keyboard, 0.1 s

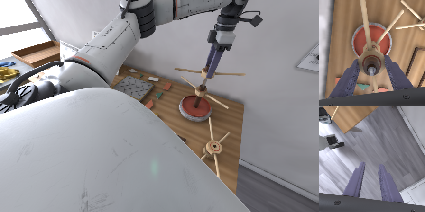R 460 194 -22, 0 100 0, 96 0 27, 32. L 230 277 462, 0 100 0, -15 0 -99, 57. Base. Head 53 49. Camera 557, 0 75 66, 100 0 0

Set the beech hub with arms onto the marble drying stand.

L> f15 x10
